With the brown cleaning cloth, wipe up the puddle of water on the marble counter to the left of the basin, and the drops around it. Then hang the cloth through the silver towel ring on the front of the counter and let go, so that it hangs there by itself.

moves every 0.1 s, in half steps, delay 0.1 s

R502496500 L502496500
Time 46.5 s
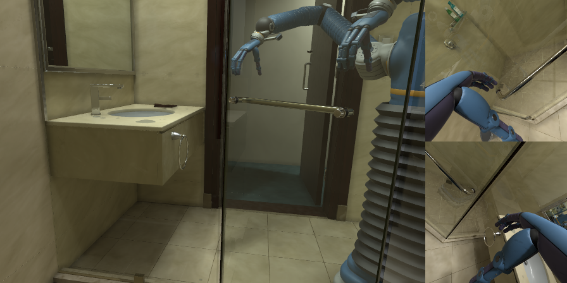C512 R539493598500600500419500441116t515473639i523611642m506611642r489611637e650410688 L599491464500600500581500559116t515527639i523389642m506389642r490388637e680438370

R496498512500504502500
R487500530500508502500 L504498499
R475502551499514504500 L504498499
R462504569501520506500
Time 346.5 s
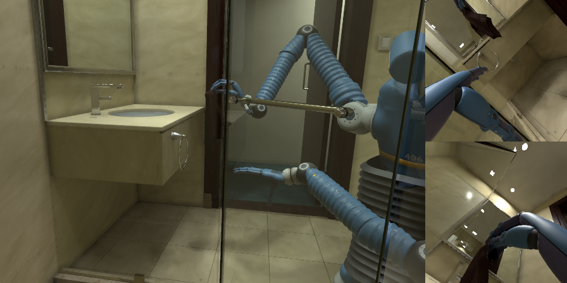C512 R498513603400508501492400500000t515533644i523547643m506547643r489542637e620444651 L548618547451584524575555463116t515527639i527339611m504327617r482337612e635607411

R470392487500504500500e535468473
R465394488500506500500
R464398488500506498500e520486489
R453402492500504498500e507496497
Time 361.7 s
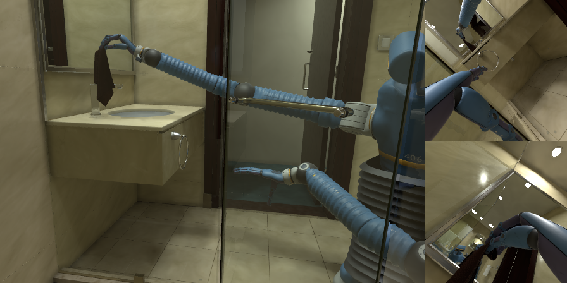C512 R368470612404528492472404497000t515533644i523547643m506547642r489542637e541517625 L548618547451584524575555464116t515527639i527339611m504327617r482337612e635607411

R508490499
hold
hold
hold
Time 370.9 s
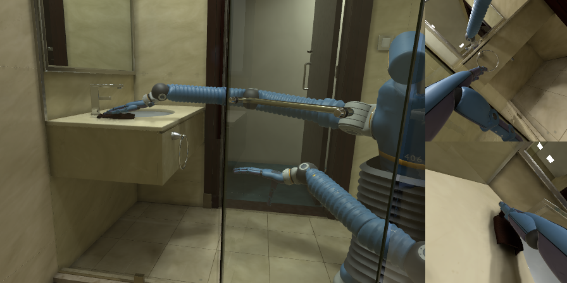C512 R396561604469595502405469506032t562620584i527661611m504672617r482662613e552524645 L548618547451584524575555463116t515527639i527339611m504327617r482337612e635608411

R502498498
R502500498
hold
Rr500501500
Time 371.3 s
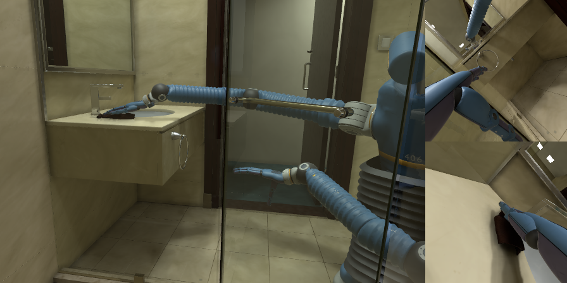C512 R396562604469595502405469506032t562620584i527661611m504672617r482662613e552524645 L548618547451584524575555463116t515527639i527339611m504327617r482337612e635608411

R504496501i500499501
hold
Rr500500499
Rr500501498
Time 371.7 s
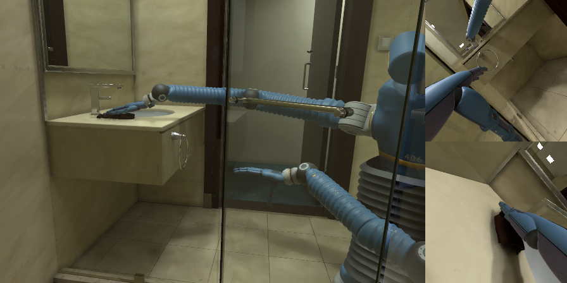C512 R396562604469595502405469506032t562620584i527661611m504673617r482663612e552524645 L548618547451584524575555463116t515527639i527339611m504327617r482337612e635608411

R496496497r500500499
R487498496m500499501r500500501
R475498494r500499501
R463498492
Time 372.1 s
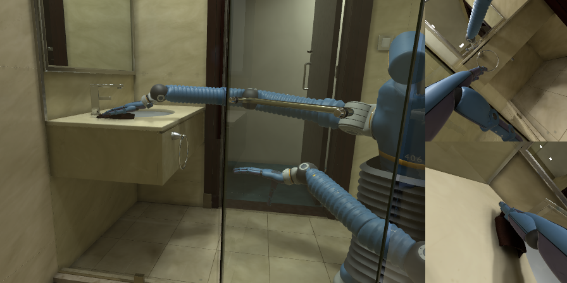C512 R394562604469595502405469506032t562620584i527661611m504672617r482664611e551524643 L548618547451584524575555463116t515527639i527339611m504327617r482337612e635608411

R455496489i501499501r500501498
R453496488r499503496
R451496490i500500499
R451498492i499501499
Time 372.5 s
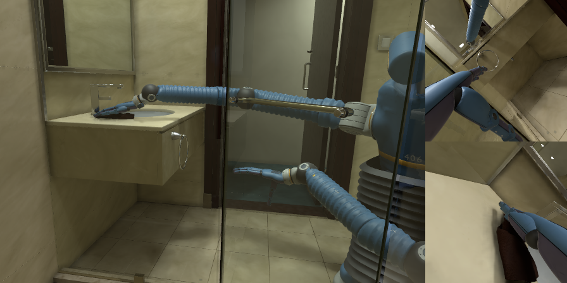C512 R383563602470595502405470506031t562620584i528660612m504672618r482660615e542522628 L548618547451584524575555463116t515527639i527339611m504327617r482337612e635608411

R454498498r500503496
R462500512
R477500527r500502497
R497500540r500502496
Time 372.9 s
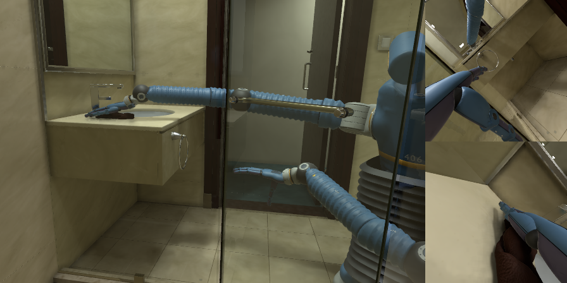C512 R374564604470595502405470506032t562620584i527661611m504672618r483661615e535524615 L548618547451584524575555463116t515527639i527339611m504327617r482337612e635608411

R518498539r499502496
R537498520500502500500r498502496
R540498492r498502495 L502496500
R524498465
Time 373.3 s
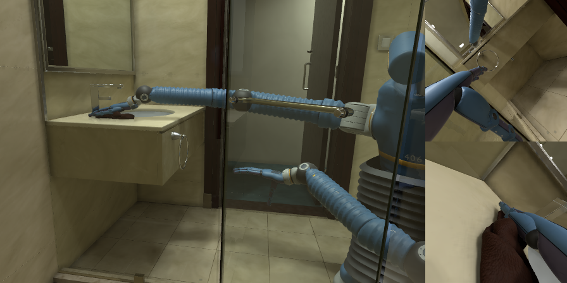C512 R377564609469595503405469506032t562620584i527661611m504673617r482662614e538524622 L548618547451584524575555463116t515527639i527339611m504327617r482337612e635608411

R507496448m500500501r499501496
R499498443r500501500 L500496498
R510498455r501498503
R531498473m501497503r501499503 L502496500
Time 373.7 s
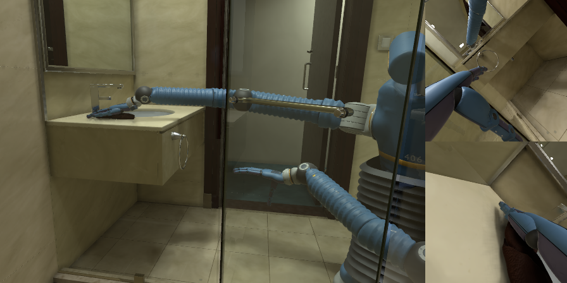C512 R378565599469595502405469507033t562620584i526661610m503675615r481664610e539524622 L548618547451584524575555463116t515527639i527339611m504327617r482337612e635608411

R538496502i501499501
R528498529
R517500545 L500496500
R513500553r499501498
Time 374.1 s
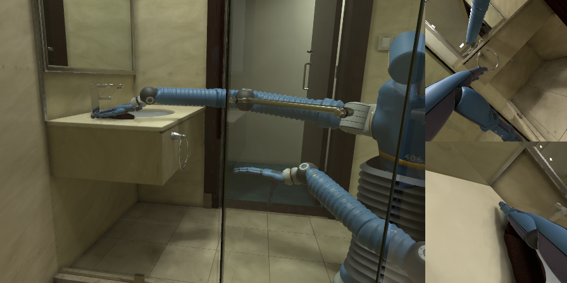C512 R384565601468595503405468506033t562620584i528661611m506674616r482664612e542524630 L548618547451584524575555464116t515527639i527339611m504327617r482337612e635608411

R502498551m498497504 L502496500
R481498539i499499501m498496504r499500499
R466500521m498496505r500499502
R459500501m498496505
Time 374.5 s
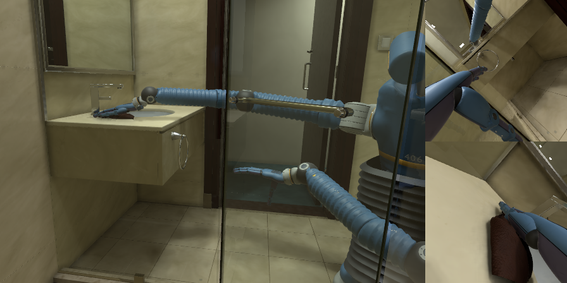C512 R381565609468595502405468506033t562620584i528661610m505674615r481664610e543526632 L548618547451584524575555463116t515527639i527339611m504327617r482337612e635608411

R469500481i499499502m498495506
R488500462m499495505r501497502
R513498460m501494506r501496504
R537500470i500499501m503494506r501498502 L502496500
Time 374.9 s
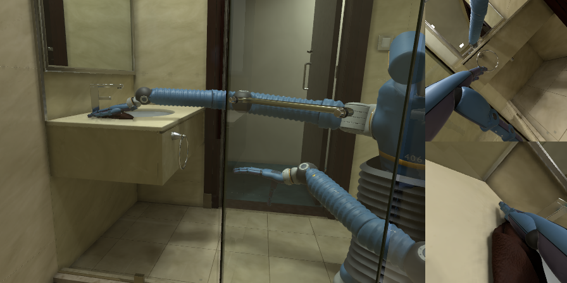C512 R377565605468595502406467507033t562620584i526662611m501674615r481663611e538526623 L548618547451584524575555463116t515527639i527339611m504327617r482337612e635608411

R553500485i501498502m503494507r501499501 L502496500
R557498489m503494507 L502496498
R558498491i501499501
R560500496i500498502m502493508
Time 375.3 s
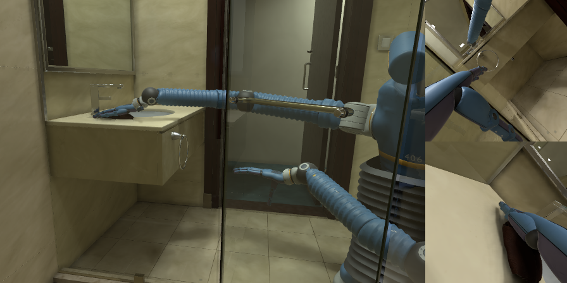C512 R386565601467594503406467507032t562620584i527661611m504673616r482663612e543526633 L548618546451584524575555464116t515527639i527339611m504327617r482337612e636608411

R560500502
R559500502
R559502500i500499501m500493508r500499502
R557502499
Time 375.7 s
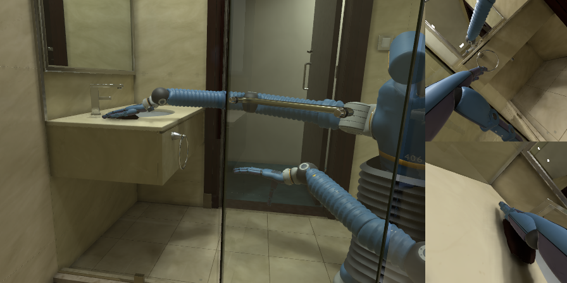C512 R399565601467594503406467507032t562620584i527661611m505673616r482663611e553529647 L548618547451584524575555463116t515527639i527339611m504327617r482337612e635608411

R555500501m499492508r500498502
R549502500m499492508
R538502500m499492508r499499501
R531502499r499499501
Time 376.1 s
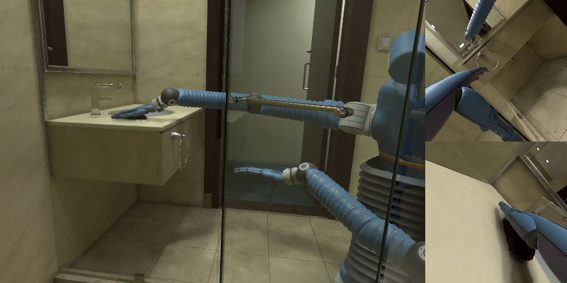C512 R408565601467594503406467507032t562620584i527661611m505673617r482663612e558531654 L548618547451584524575555463116t515527639i527339611m504327617r482337612e635608411

R522502500
Rm499492509
hold
hold
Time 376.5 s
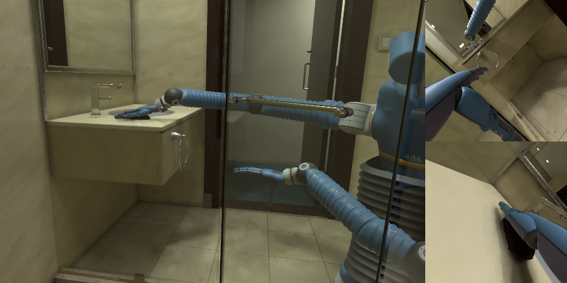C512 R411565601467595502406467506032t562620584i527661611m504673617r481663612e560532656 L548618547451584524575555463116t515527639i527339611m504327617r482337612e635608411

Rm499491509
R502488500500500498500
R502476500499500494500r501499502
R504458501m500493508r501500500
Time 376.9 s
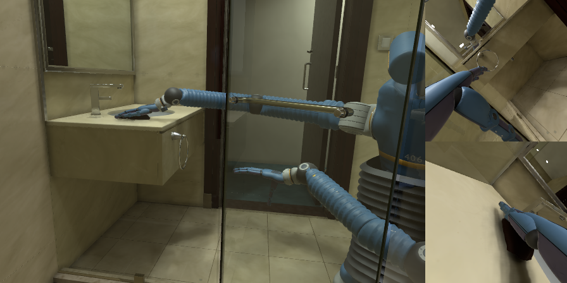C512 R411564601467594503406467506030t562620584i527660612m504670620r481662613e560532657 L548618547451584524575555463116t515527639i527339611m504327617r482337612e635608411

R506434499499500494500i500501499m500494506r500501499
R512416498m500503498
R521404493499502494500m500507493
R530402493m500507492
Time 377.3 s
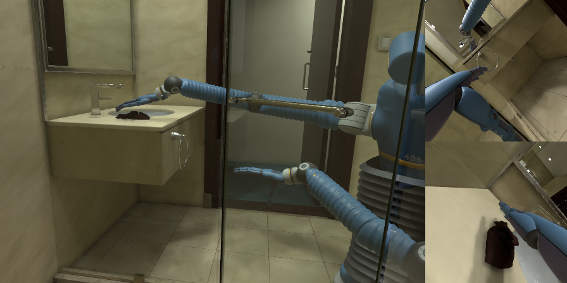C512 R413551601471596502405471507029t562620584i527661611m504667624r482663612e559530655 L548618547451584524575555463116t515527639i527339611m504327617r482337612e635608411

R534402489501502494500m500504495e494474487
R534410491501504494500
R532414491499504494500
R527428494
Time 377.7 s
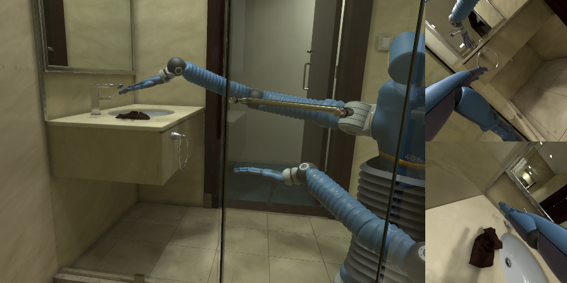C512 R419531599475597502404475509032t562620584i527661611m504672617r481663612e558525654 L548618547451584524575555464116t515527639i527339611m504327617r482337612e635608411

R523438494501502496500
R517458495
R509478497
R504492501
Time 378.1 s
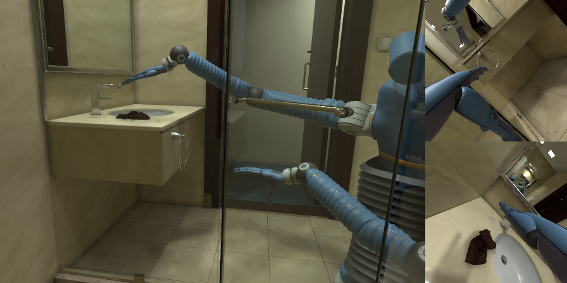C512 R423521598478597502403478510032t562620584i527661611m504672617r481663612e557522652 L548618547451584524575555463116t515527639i527339611m504327617r482337612e635608411

hold
hold
hold
Re495510495
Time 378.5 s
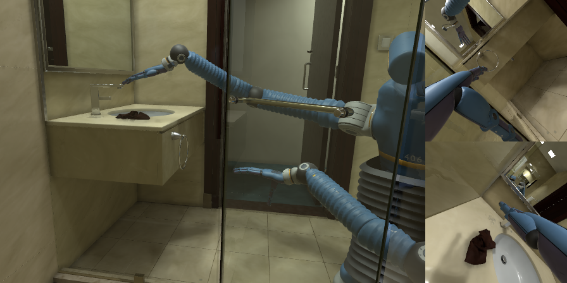C512 R423521598478597502403478510032t562620584i527661611m504672617r481663612e557522652 L548618547451584524575555463116t515527639i527339611m504327617r482337612e635608411

Re489520492
hold
Re488518490
Re488524488 L502498500e497508504
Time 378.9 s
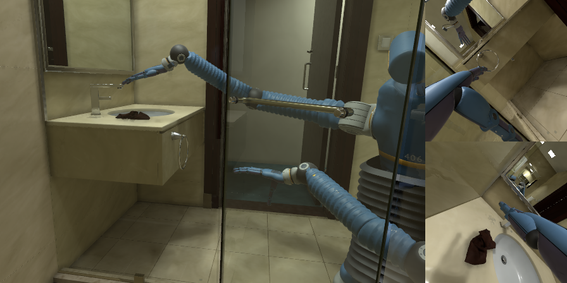C512 R423521598478597502403478510032t562620584i527661611m504672617r481663612e556524651 L548618547451584524575555463116t515527639i527339611m504327617r482337612e636608411

Re486528486 Le499502504
Re490520488
Re490522488 Le500504502
Re488526486
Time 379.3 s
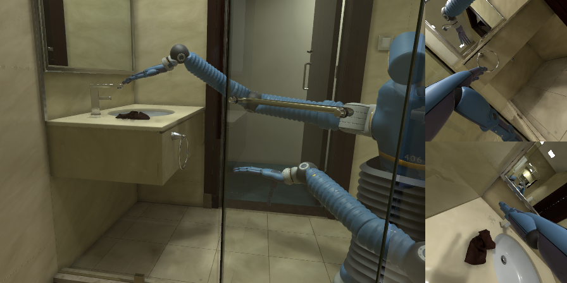C512 R424521599478597502403478510032t562620584i527661611m504672617r481663612e555529650 L548618547451584524575555463116t515527639i527339611m504327617r482337612e635608411

Re487524484
Re487524484
Re487526484
Re487526484
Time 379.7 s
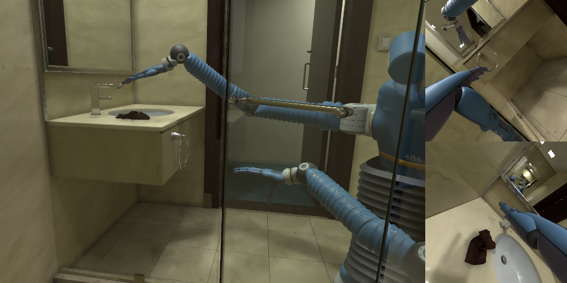C512 R423521598478597502403478510032t562620584i527661611m504672617r481663612e553534648 L548618547451584524575555463116t515527639i527339611m504327617r482337612e635608411

Re485528481
Re485532479
Re484530477
Re484534475
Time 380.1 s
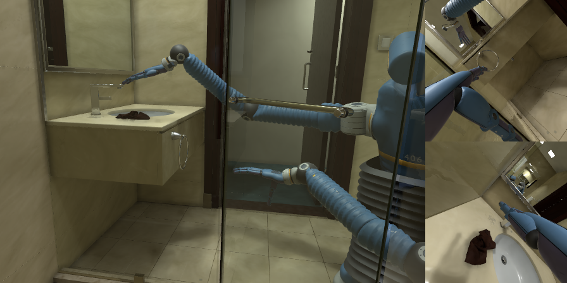C512 R423521598478597502403478510032t562620584i527661611m504672617r481663612e550539645 L548618547451584524575555464116t515527639i527339611m504327617r482337612e635608411

Re482534473
Re483538471
Re481540466
Re480540462
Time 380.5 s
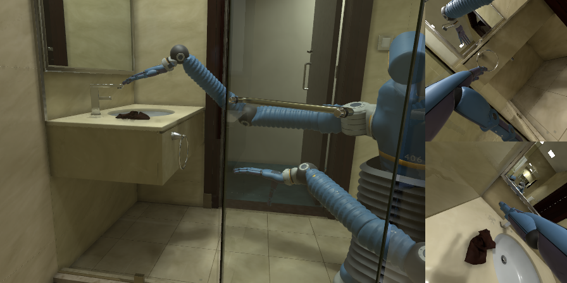C512 R423521598478597502403478510032t562620584i527661611m504672617r481663612e548546640 L548619547451584524575555463116t515527639i527339611m504327617r482337612e636608411

Re480538460
Re479540456
Re478542450
Re479544446
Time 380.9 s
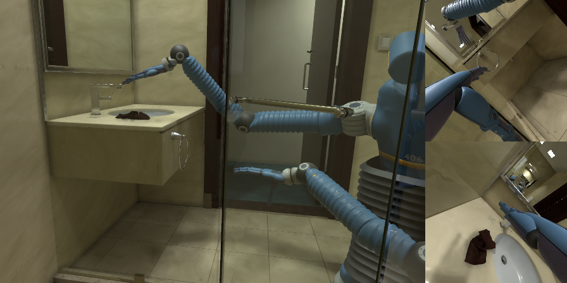C512 R424521599478597502403478510032t562620584i527661611m504672617r481663612e544553633 L548618547451584524575555463116t515527639i527339611m504327617r482337612e636608411

Re479538446
Re479536442
Re480534438
Re480532436
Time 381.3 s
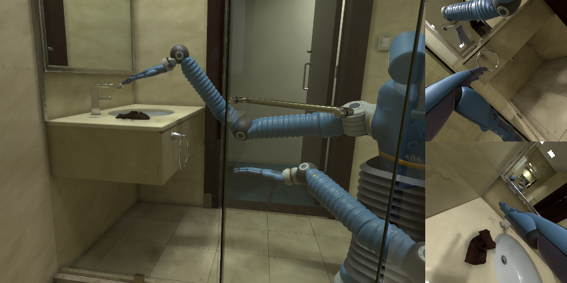C512 R423521598478597502403478510032t562620584i527661611m504672617r481663612e540561622 L548618547451584524575555463116t515527639i527339611m504327617r482337612e636608411

Re481530434
Re481526430
Re487520443
hold
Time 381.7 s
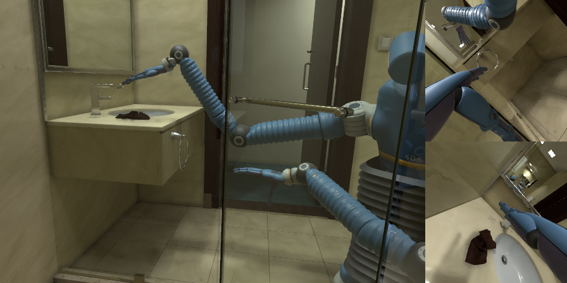C512 R423521598478597502403478510032t562620584i527661611m504672617r481663612e535567608 L548618547451584524575555463116t515527639i527339611m504327617r482337612e636608411

hold
hold
R502494500
hold
R507502497500502500500
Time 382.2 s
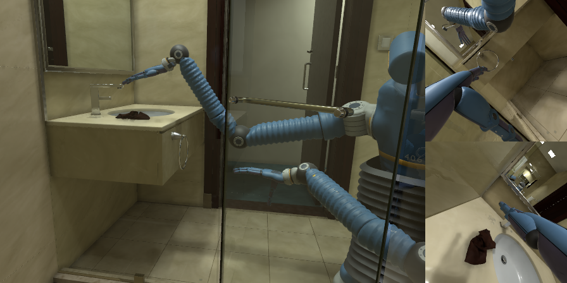C512 R423521599478597502403478510032t562620584i527661611m504672617r481663612e535568605 L548618547451584524575555464116t515527639i527339611m504327617r482337612e636608411

R513522492500508500500
R520546487500514502500
R527566482501520504500
R534576481501522504500
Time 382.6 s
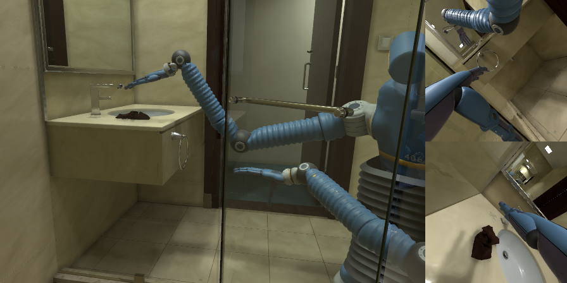C512 R426529597477597504404477517032t562620584i527661611m504672617r481663612e537574605 L548618547451584524575555463116t515527639i527339611m504327617r482337612e636608411

R534580481502524502500
R529578483502522502500
R518576487500514500500
R507568493500508500500
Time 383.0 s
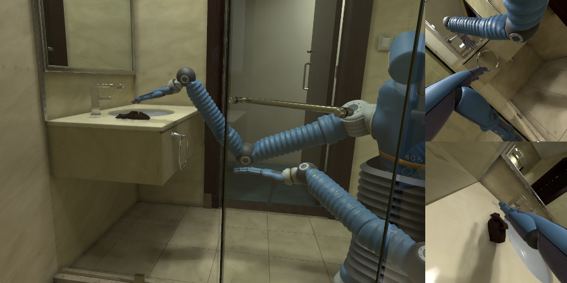C512 R432546593475596509409474532032t562620584i527661611m504672617r481663612e543590607 L548618547451584524575555463116t515527639i527339611m504327617r482337612e635608411

R500556498
R498542500
R498528500
R498516500
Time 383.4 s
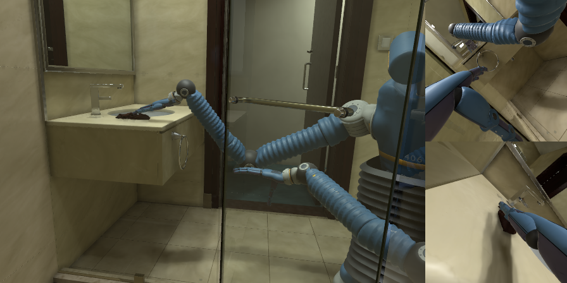C512 R432558593475597509410474535032t562620584i527661611m504672617r481663612e548599607 L548618547451584524575555463116t515527639i527339611m504327617r482337612e635608411

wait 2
Rm501498502
Rm501498503
Rm501497503
R502498500i500499501m501497504
hold
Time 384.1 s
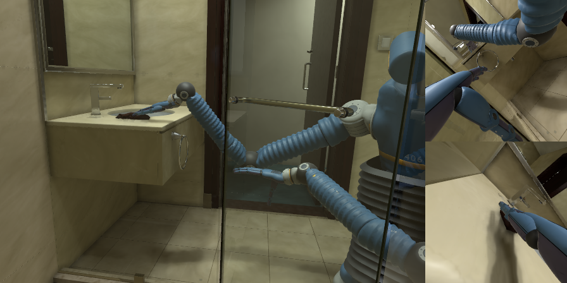C512 R431560593475596509410473535032t562620584i527661611m504673616r481663612e549601608 L548618547451584524575555463116t515527639i527339611m504327617r482337612e636608411

R502500500m501497504
R502500498m501496504
R502500498
R502500500m501495505
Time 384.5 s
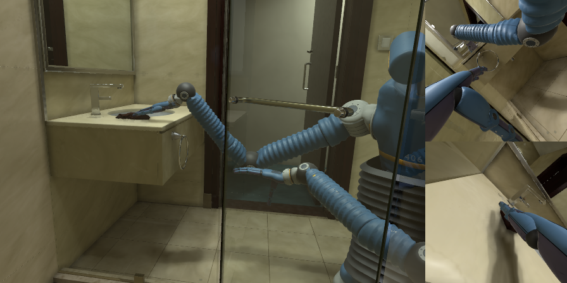C512 R432561593474596510410473535032t562620584i527661611m504674616r481663612e549601608 L548618547451584524575555463116t515527639i527339611m504327617r482337612e635608411

R502500500
hold
Rm501494506
Rm501494507
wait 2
R498500500499498496500m502493508
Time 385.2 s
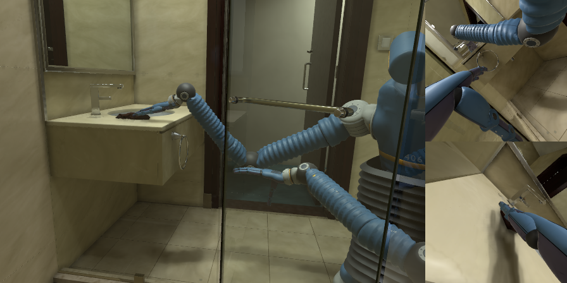C512 R432561593474596510410473535032t562620584i527661611m504674616r481663612e549602608 L548618547451584524575555463116t515527639i527339611m504327617r482337612e635608411

R491502503499494496500
R481502507499492496500m502493508
R468502511499488496500
R459502515499482496500
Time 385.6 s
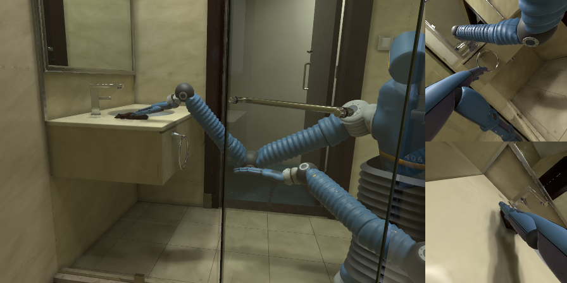C512 R429561594474596509409472531032t562620584i527661611m504673617r481663612e549601608 L548618547451584524575555463116t515527639i527339611m504327617r482337612e636608411

R452504518499480494500i500500501
R448504520497480493500
R446502517497478493500
R446504517497478493500m502493507
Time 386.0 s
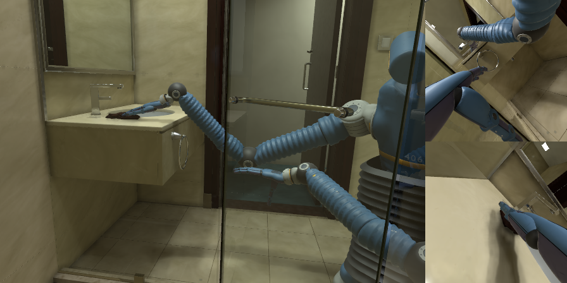C512 R418561598473596506406473518032t562620584i527661611m504673617r481663612e547596609 L548618547451584524575555463116t515527639i527339611m504327617r482337612e636608411

R446504517497478493500
R447504515499480494500i499499500m502493508
R445504513499486494500
R445506511499490494500
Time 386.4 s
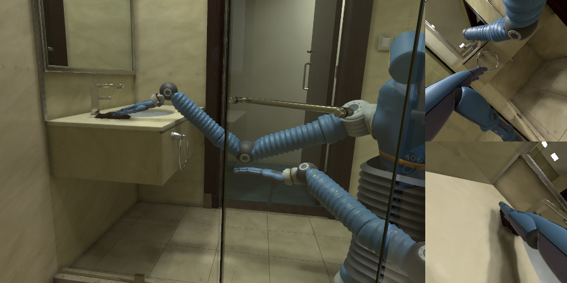C512 R407561601473596502404473504032t562620584i528661611m504673617r481663612e543588608 L548618547451584524575555463116t515527639i527339611m504327617r482337612e636608411

R446504509499490494500m502492508
R446506507499490494500
R444506507499492494500
R444506505499492494500
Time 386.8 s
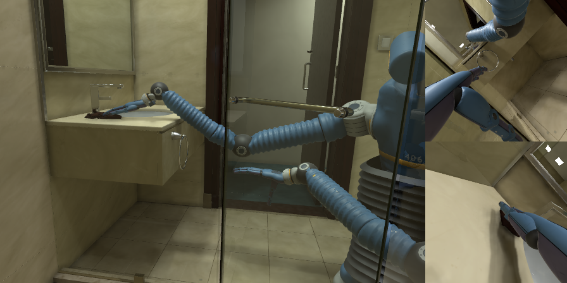C512 R395561604473596500404473498032t562620584i528661610m505673617r481663612e538579605 L548618547451584524575555463116t515527639i527339611m504327617r482337612e636608411

R446506505m501492509
R446506507499496492500
R446506509i498499502
R457504517m500491510
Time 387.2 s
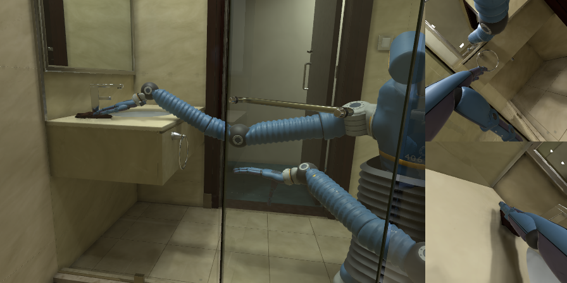C512 R383562605473596498404473494032t562620584i528661610m505673616r481663612e533566600 L548618547451584524575555463116t515527639i527339611m504327617r482337612e636608411

R476506533i498498502m500490510
R501506541i498498502
R529506531m497490511
R547504510i497498502
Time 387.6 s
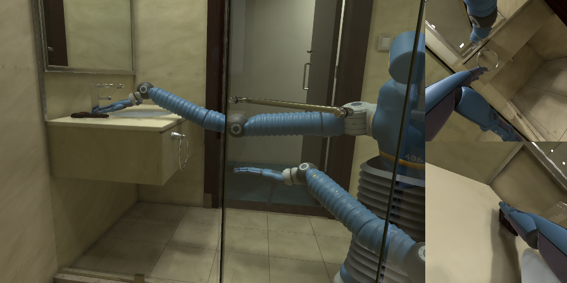C512 R379562611473596498404473493032t562620584i528661610m507673616r481663612e530553598 L548618547451584524575555463116t515527639i527339611m504327617r482337612e636608411

R548502490m497489512
R537502472i499497503
R515504458i500498503m500488513r501499501
R491504458m502488513
